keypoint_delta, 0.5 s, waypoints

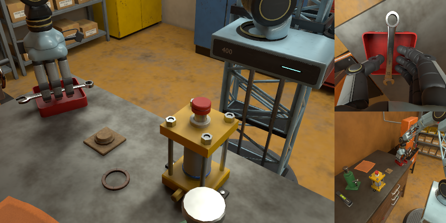R -316 455 747, 1 100 -2, 43 -2 -90, 31, tips 0 -28 176, 30 25 178, 0 26 178, -30 25 178. Base. Camera 1398, 0 58 81, 100 0 0

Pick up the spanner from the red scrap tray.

R500501500505499488494499512t500506500i500492500m500492500r500493500 B500500500
